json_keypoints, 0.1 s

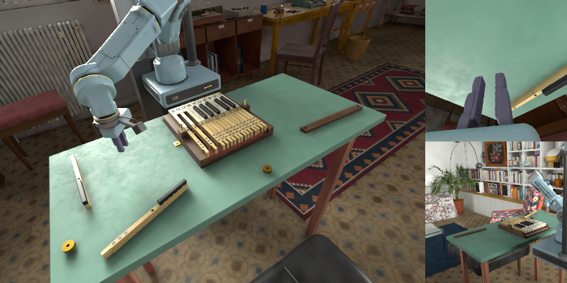R 517 -354 82, -1 1 -100, 79 -62 -1, 16. Base. Camera 1089 -361 479, -68 37 -63, 53 85 -8
{"arm": {"points": [518.2, -355.1, 201.7, 502.4, -343.2, 82.0, 530.9, -365.6, 81.5]}, "base": [0.0, 0.0, 0.000]}

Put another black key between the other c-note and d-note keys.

{"arm": {"points": [520.6, -392.5, 193.5, 509.0, -377.7, 73.6, 529.9, -407.3, 73.4]}, "base": [0.0, -0.1, 0.000]}
